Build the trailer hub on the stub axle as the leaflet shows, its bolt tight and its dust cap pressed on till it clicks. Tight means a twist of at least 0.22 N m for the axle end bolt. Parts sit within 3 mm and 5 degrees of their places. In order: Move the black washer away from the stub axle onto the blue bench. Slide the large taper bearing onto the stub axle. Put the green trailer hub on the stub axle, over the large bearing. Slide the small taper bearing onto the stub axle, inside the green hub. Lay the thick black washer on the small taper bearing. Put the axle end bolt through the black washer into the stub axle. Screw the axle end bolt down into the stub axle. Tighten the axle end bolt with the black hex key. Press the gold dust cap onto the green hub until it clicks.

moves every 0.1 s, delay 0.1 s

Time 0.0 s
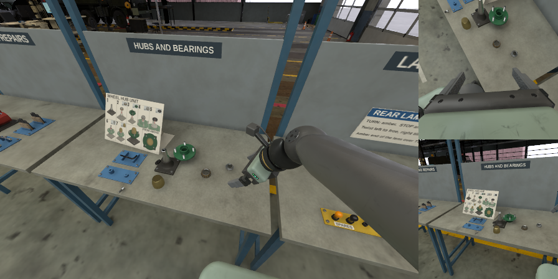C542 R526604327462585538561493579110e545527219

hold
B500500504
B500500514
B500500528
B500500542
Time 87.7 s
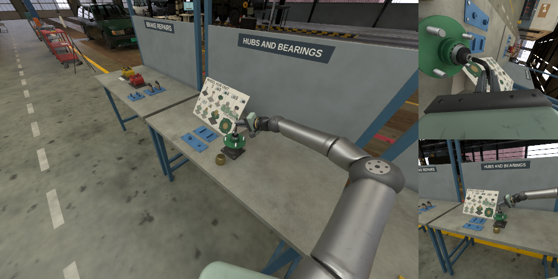C542 R538630429435544561451413510007e606586310

R500509501490501501500
R500505501494500501500e496502505
R501504502
R500503501
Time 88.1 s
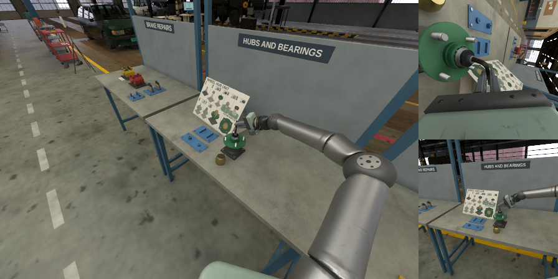C542 R538634429434550556453414522007e604585312

R500501501501500500500
R500500501503499499500
R498499500508496498500
R498498499511495498500
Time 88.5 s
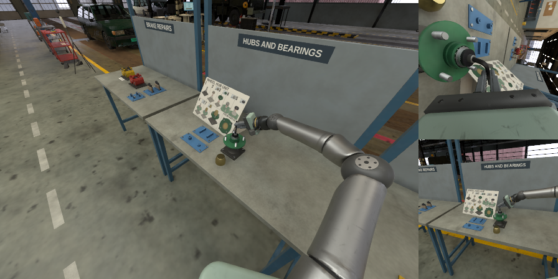C542 R538634430433549556452414519007e605588313

R501498499510503498500
R503499499508511499500
R502500499504506500500
R499502500499497500500
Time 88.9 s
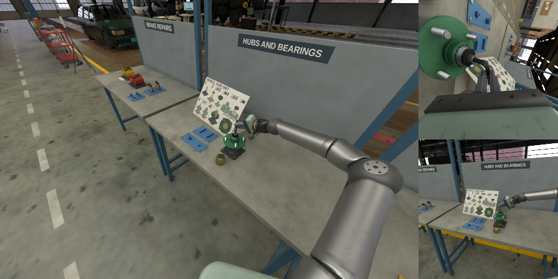C542 R538633429438542566451413510007e608587309

R499502500499495500500
R500500500500498500500
hold
hold
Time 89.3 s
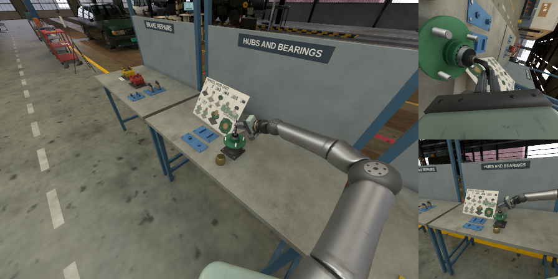C542 R538634429435543563451413509007e608589310

R501500500500502500500
R502500500500505500500
R503500499500508499500
R504500499500510500500
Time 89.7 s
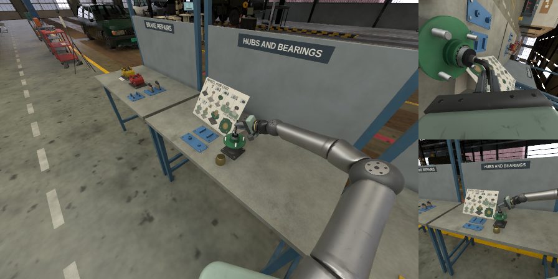C542 R538634429438543565451413511007e608587309

R504500499500510500500
R504500499499511500500
R504500499499512500500
R504500499499512500500
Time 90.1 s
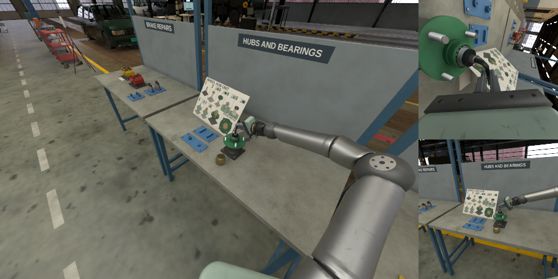C542 R540634428450543575454413519007e604576307

R504500499499512500500
R504500499500512500500
R503500499500510500500
R503500499499507501500
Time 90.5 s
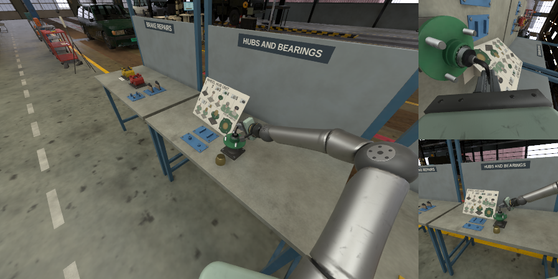C542 R541634428462543582457414525007e597567307

R502500499499505501500
R502500499
hold
hold
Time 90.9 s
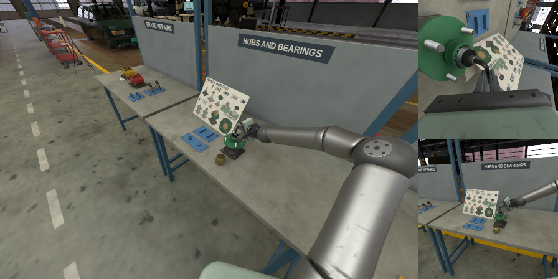C542 R541634428465543583458414527007e596566307

R501500500499499501500
R500500500499497501500
R500500500499496500500
R499499500500495500500
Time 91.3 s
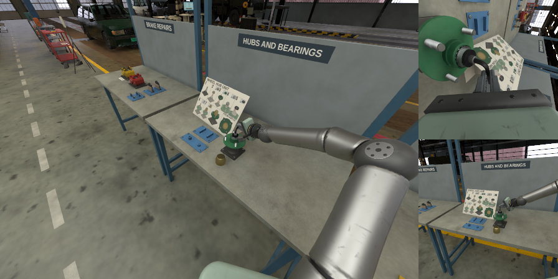C542 R541634428462543582457413526007e598568307

R499495500
R500492500
hold
hold
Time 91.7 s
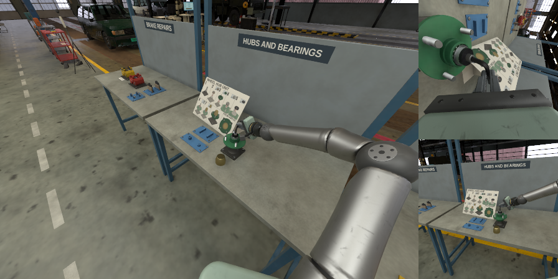C542 R541632428460543581457413525007e599569306

hold
hold
R494496503501497491500
R487495508503493481500
R474502515504490473500
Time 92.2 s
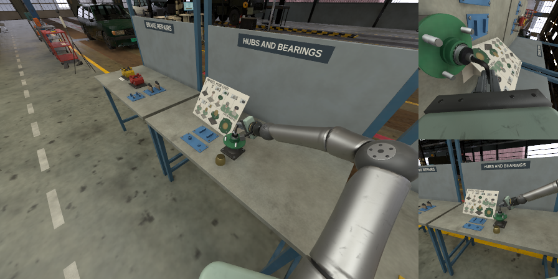C542 R539631429461546580447418521007e592564308

R466512521505488467500
R461517524505487465500
R460518524504487465500
R460521524503486467500
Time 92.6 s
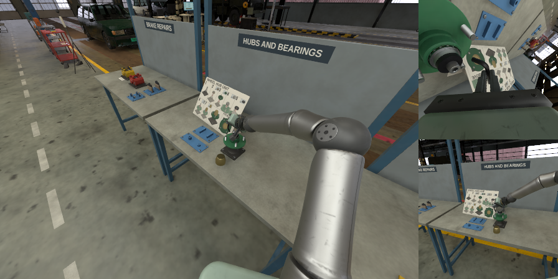C542 R526635437469556577416447505007e569559317

R459522525502485468500
R461525524501484468500
R461527523500483467500
R464531522499482467500
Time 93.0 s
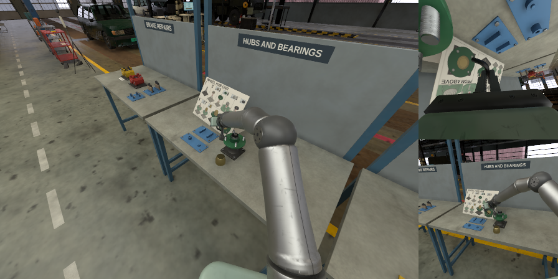C542 R509645448482565573402494482007e539566326

R467535520498481467500
R474539516497481468500
R482540511497483471500
R491533505498489482500
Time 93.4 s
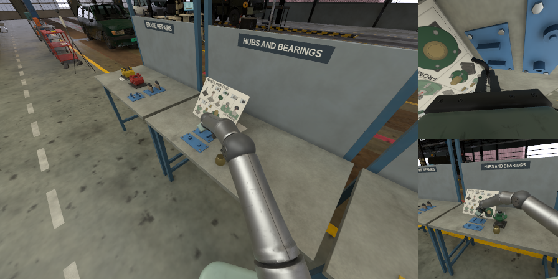C542 R493662457498574567424543451007e519596335

R498521501499496493500
R501510500
hold
R500502499499500500500
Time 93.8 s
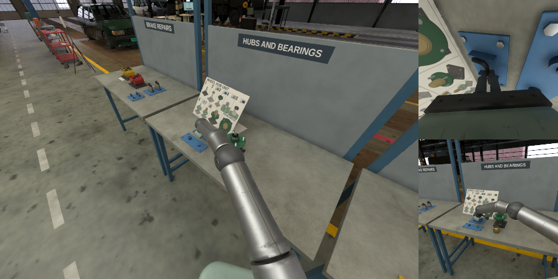C542 R492670458502574567433551446007e517601336

hold
R500503499499500500513
hold
hold
R501499500
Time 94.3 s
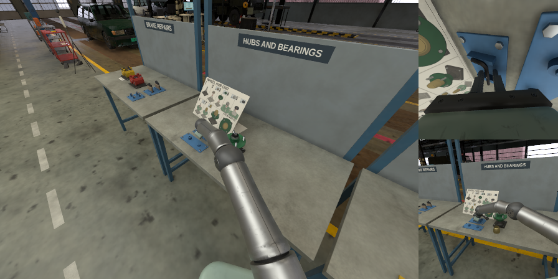C542 R492671458502575566433550446020e517601336

hold
hold
hold
R499493493500498498500
R499484485499494495540
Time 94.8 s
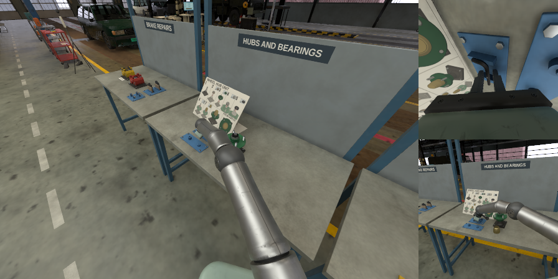C542 R492670458502575566433550446020e518601336

R501474475498484486540
R504472468497473477540e511446484
R505472463496468472518e515448481
R508475460495466471500
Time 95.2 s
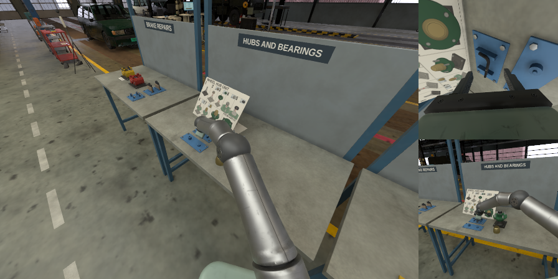C542 R493659446502576565468562428078e521575328

R511481458495465471500
R515487457495465471500
R518494456495465472500
R521500455495465473500
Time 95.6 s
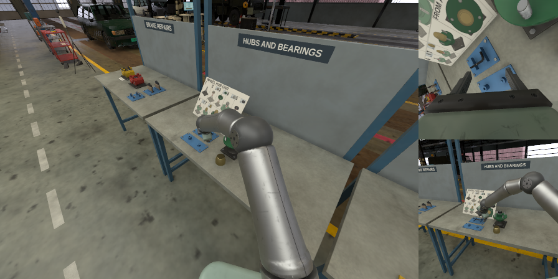C542 R498651427503579561536556426078e529557318

R524505455495465473500
R525508456495465474500
R526511457495465475500
R525512459495467476500
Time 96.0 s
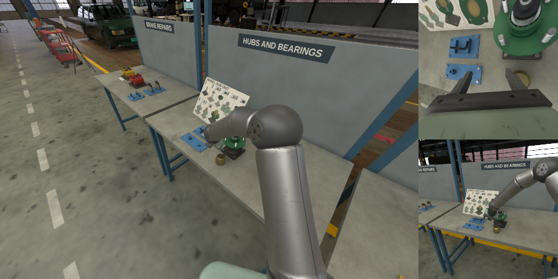C542 R509653407504582558587526458078e536546308

R518511470496474481500
R511509482497482488500
R505506492498491494500
R501502497
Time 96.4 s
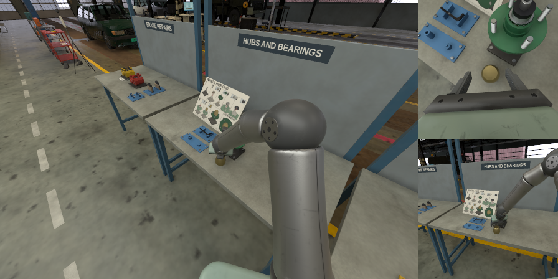C542 R516658395504583555600501491078e538543305

hold
hold
R500511504
R500522506
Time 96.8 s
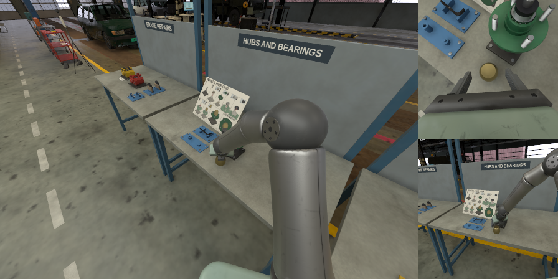C542 R516658395504583555600500492078e538543305

R500527506499500500500
R501525505
R500521505
R500516503
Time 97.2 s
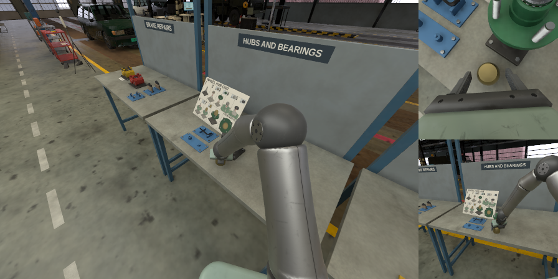C542 R516669397504584554600500492078e533549311

R500509501
hold
hold
R500499500500500500460
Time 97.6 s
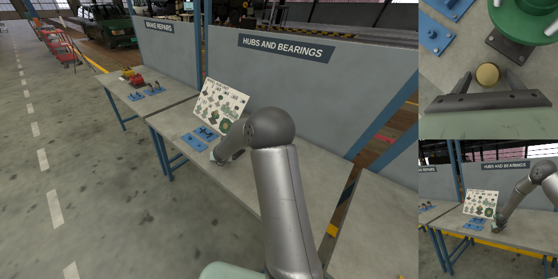C542 R516673398504584554600500492078e532552314

R500500500500500500460
R500500500500500500460
R500500500500500500490
R500500500500500500490
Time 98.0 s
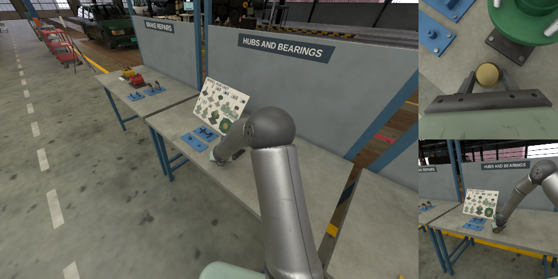C542 R516673398504584554600500492058e532552314

R500500500500500500490
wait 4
R500491498500501500500
R501480496500502500500
R502467495500505500500
R504458497499508500500
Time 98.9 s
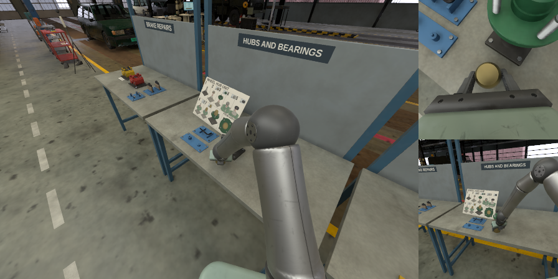C542 R517667397506584554599500489058e534547309

R506454500499509500500
R510454505499509500500
R514457513499510500500
R519462520500510500500
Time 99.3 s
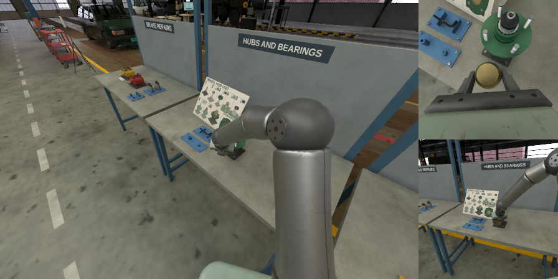C542 R519649398512584552597500477058e540542303

R523470528500509500500
R526477533501509500500
R527485535501510500500
R524491532501509499500
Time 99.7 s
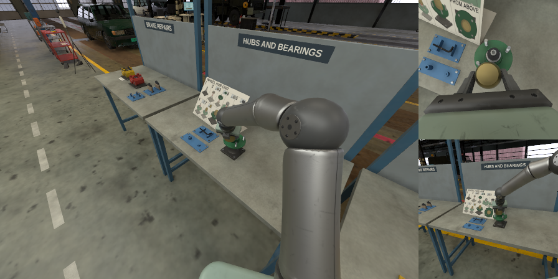C542 R531634411521585549592500461058e546545307

R517501522501507499500
R510508512501505500500
R504507505501503500500
hold
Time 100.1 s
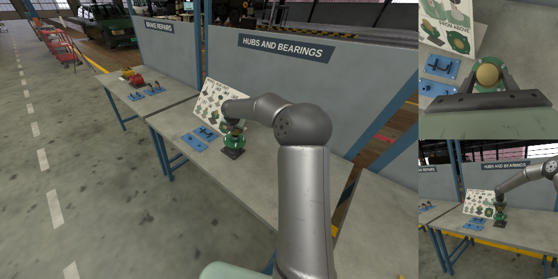C542 R537635420526584548588500452058e546549312

hold
hold
R500506500
R500512499
